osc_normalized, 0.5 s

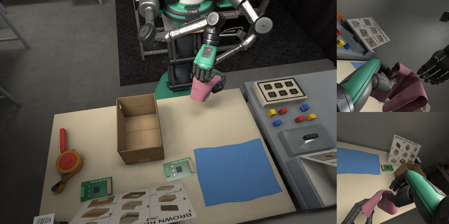R 591 -50 1097, 4 11 -99, 82 -57 -3, 13, tips 15 33 124, 20 62 124, 5 62 125, -13 60 122, -27 62 109. L 572 -5 1008, 72 -67 18, -64 -74 -21, 0, tips 17 -47 120, 15 -61 126, 4 -57 125, -13 -52 121, -28 -54 110. Base. Camera 1092 -308 1711, -50 9 -86, 17 99 0

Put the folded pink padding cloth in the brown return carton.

[0.017, -0.104, 0.118, -0.040, -0.002, 0.256, 0.17, 0.002, -0.052, 0.000, 0.001, 0.050, 0.002, 0.000, 0.049, 0.001, 0.003, 0.063, 0.000, 0.002, 0.066, 0.000, 0.000, 0.000, 0.000, 0.000, 0.000, 0.000, 1.00, 0.000, 0.000, 0.000, 0.000, 0.000, 0.000, 0.000, 0.000, 0.000, 0.000, 0.010, 0.001, 0.000, 0.006, 0.000, 0.000, 0.000, 0.000]
